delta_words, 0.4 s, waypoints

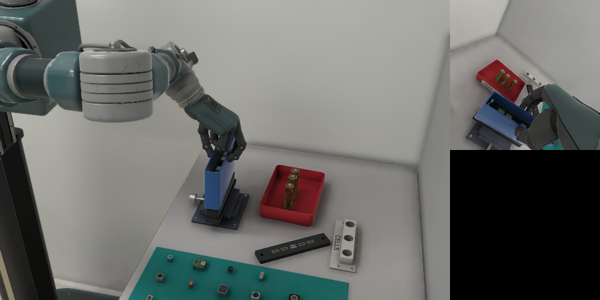R -7 615 957, 0 100 0, 97 0 -24, 27, tips 14 26 124, 24 68 125, 7 68 125, -10 43 56, -22 42 51. Base. Camera 1568, 0 54 84, 100 0 0

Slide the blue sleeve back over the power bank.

R down 4 away 1 close 15t501515496i499493498m500494498r500500500l501499501 B500500500
